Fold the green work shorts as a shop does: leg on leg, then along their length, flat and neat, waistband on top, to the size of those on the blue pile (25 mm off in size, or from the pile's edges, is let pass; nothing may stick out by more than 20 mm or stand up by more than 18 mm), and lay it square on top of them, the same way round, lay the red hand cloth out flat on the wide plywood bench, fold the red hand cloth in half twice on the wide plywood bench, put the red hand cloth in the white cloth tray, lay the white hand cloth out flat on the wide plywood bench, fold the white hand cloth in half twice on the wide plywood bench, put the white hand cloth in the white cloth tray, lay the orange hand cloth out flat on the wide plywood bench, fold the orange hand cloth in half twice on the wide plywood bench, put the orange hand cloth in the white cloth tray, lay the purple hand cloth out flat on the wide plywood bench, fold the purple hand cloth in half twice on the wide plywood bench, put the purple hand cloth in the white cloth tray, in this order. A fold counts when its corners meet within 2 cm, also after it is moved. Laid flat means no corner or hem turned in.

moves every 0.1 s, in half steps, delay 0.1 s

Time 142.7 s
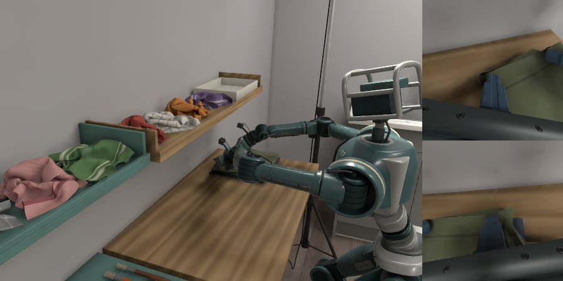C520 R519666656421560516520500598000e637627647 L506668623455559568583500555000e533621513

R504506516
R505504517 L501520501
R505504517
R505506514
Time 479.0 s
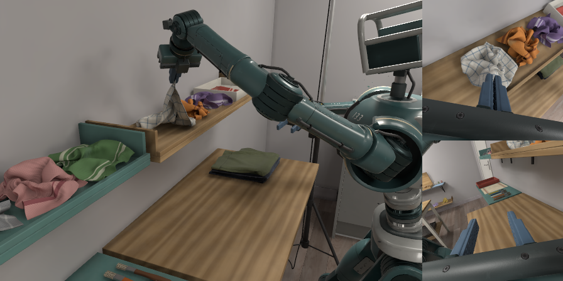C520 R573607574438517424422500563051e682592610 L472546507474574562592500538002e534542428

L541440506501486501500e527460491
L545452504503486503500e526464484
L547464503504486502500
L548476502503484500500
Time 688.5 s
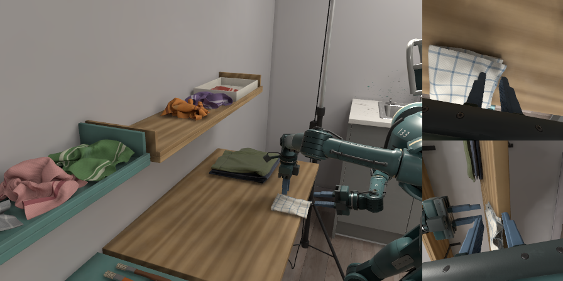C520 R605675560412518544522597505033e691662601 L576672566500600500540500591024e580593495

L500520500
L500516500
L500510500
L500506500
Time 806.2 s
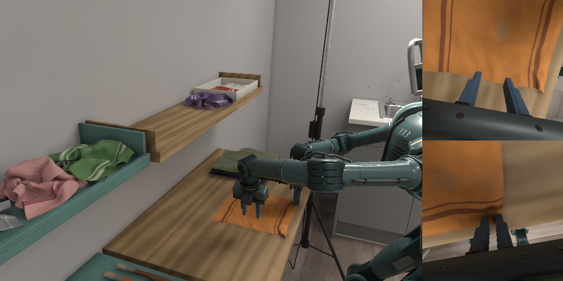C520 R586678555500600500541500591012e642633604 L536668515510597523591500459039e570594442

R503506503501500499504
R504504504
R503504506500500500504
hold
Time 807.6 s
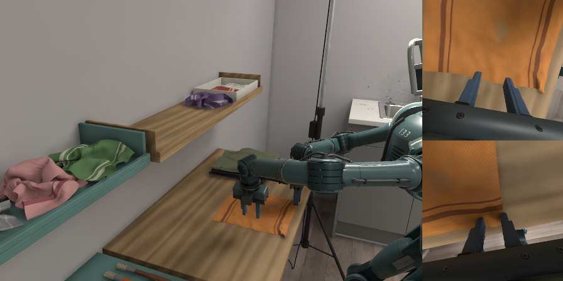C520 R587678557500600500541500591027e643632606 L536668515510597523591500459039e570594442

R499474501500510500500
R496474504503522503503
R494476505503530503500
R491476508504534504503e491482503
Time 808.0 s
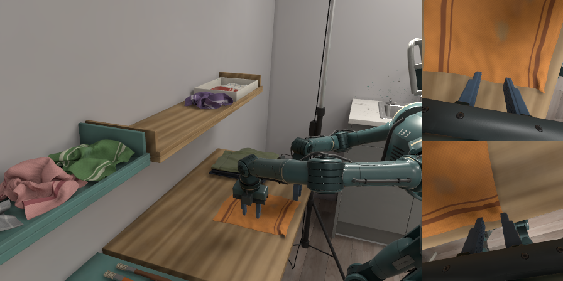C520 R586672558499600501551500586030e642631606 L536668515510597523591500459039e570594442

R488476511506536503500e487470507
R485476511506536503500e487466507
R485480511503534503500e489476502
R484482512503534503503e493488498
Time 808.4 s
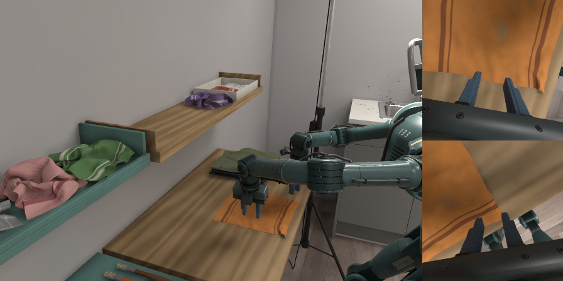C520 R583667560497600505573499569031e640625607 L536668515510597523591500459039e570594442

R483486514504536504500e492484500
R483490514504536504500e490476501
R484496512499534501500e493482501
R483498511494532500500e499498499
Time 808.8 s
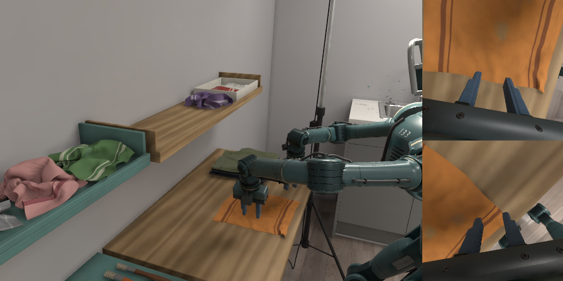C520 R580664563496600508589500546034e638621607 L536668515510597523591500459039e570594442

R481500512490532501500e501506499
R481502512487532501503
R480502513486532500500
R477500513486532500500
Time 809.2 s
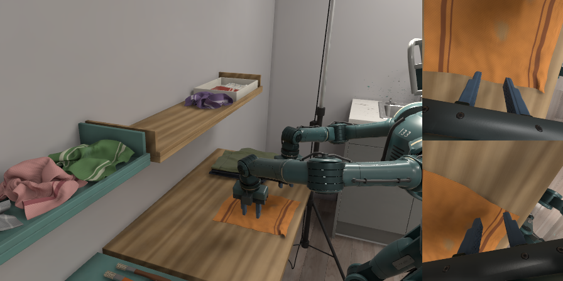C520 R576664566497600501597503523037e638622607 L536668515510597523591500459039e570594442

R474500513486534500500
R474502513486532500500
R474502513486532500500
R474502513486532500500
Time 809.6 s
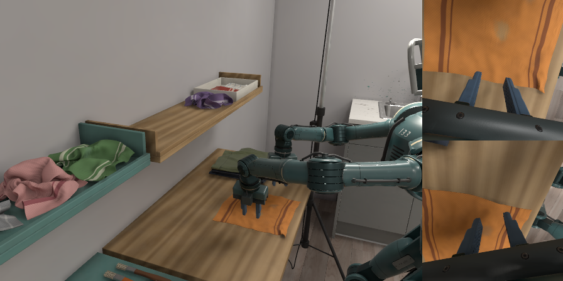C520 R570665569497599490600503497037e638623607 L536668515510597523591500459039e570594442

R474502513486532500500
R476502512487534501503
R480502511487534501500
R481502509486530500500
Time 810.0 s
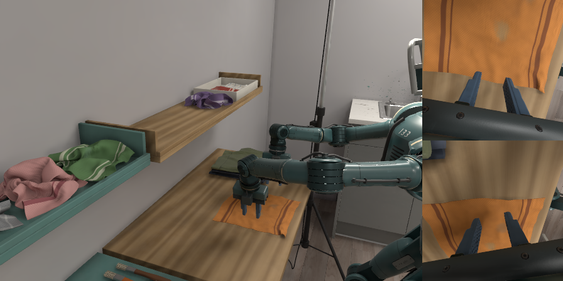C520 R564665571493598481596502472040e638624606 L536668515510597523591500459039e570594442

R483510505492520500500
R486516502497510500500
R490516501
R494512500
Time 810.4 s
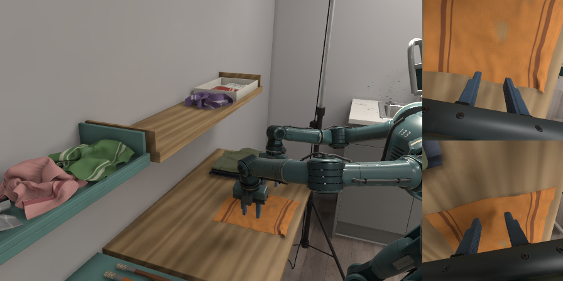C520 R561667573490597477591499459040e638626605 L536668515510597523591500459039e570594442

hold
hold
R500500500499500501500
hold
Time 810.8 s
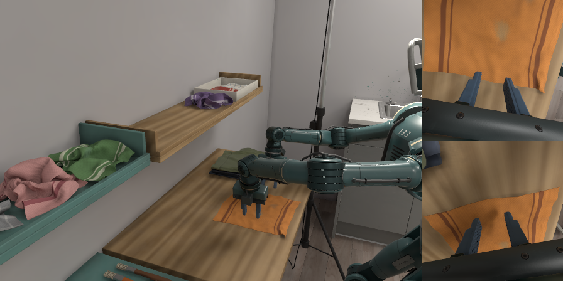C520 R560668573490597477591499459040e638626604 L536668515510597523591500459039e570594442

L500502500
R500506500 L500508500
R499514499 L499514501
R499520499 L500520503
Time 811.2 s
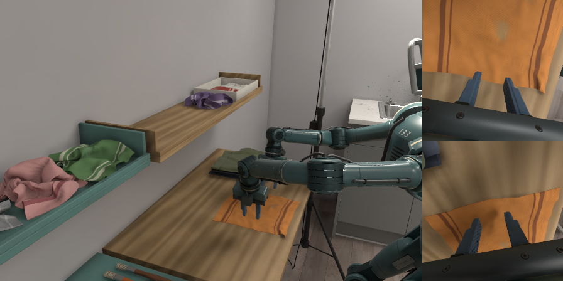C520 R560669573490597476591500459040e638626604 L536669515510597523591500459039e570594442

R499524499 L500526503
R499526499 L500528503
R499524499 L500528503
R500520497 L500522503
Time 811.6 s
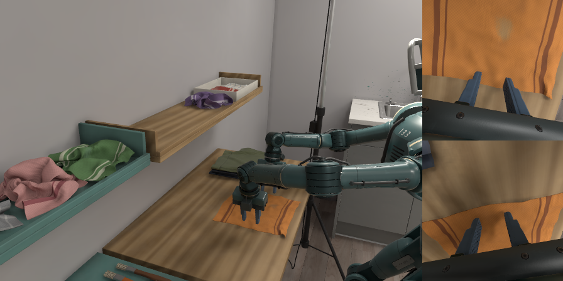C520 R560675572490597476591500459040e638628603 L536674516510597523591500459039e569597444

R500516497 L499516501
L500508500501500499500
R499502501
L500500500
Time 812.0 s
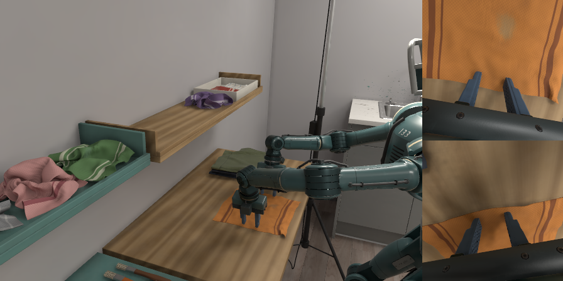C520 R560677572490597476591499459040e638630602 L536677516511597524591500459039e569599444

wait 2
R500502497 L501502501
R500506497 L501504501
R499508499 L501506501
R500506500500502500492 L499506501500500500493
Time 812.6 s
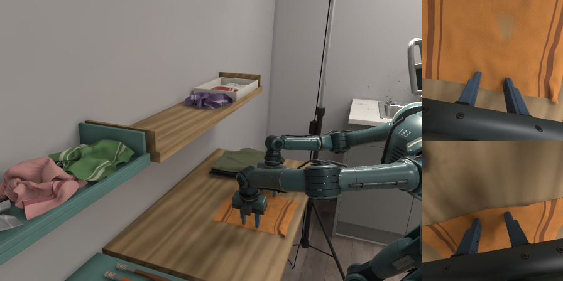C520 R560678572490597476591500459040e638630602 L536678516511597524591500459039e569599445

R500506500 L499504501
R500508500500500500500
R501508499500500500497 L501504501
R501508499500500500490 L501506501
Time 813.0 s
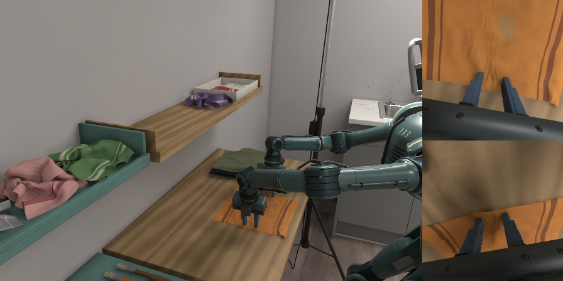C520 R559678572489596476591500459032e638630602 L536678516511597524591500459032e569600445

hold
R503508500500500497509 L500508500
hold
hold
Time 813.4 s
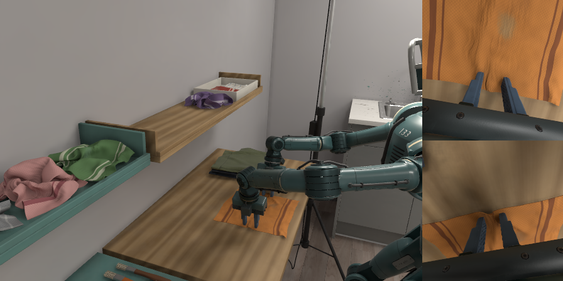C520 R560678571489596476591501458028e638630602 L536679516511597524591500459032e569600445

hold
R500510500500500500493 L501508501500500500493
hold
hold
L500508500500500500497
